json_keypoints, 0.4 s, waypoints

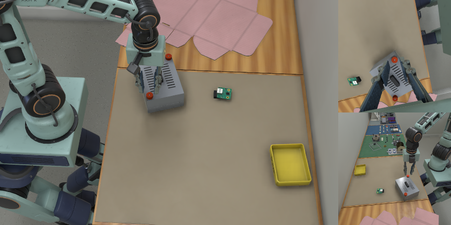R 302 98 121, 0 0 -100, -100 5 0, 30. Base. Camera 417 -712 1176, -4 56 -82, 100 6 -1
{"arm": {"points": [302.5, 98.7, 240.5, 327.7, 97.2, 120.5, 277.3, 99.5, 120.5]}, "base": [0.0, 0.0, 0.000]}

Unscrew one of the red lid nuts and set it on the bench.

{"arm": {"points": [302.3, 98.7, 210.8, 327.5, 97.3, 90.8, 277.1, 99.5, 90.8]}, "base": [-0.1, 0.0, 0.000]}
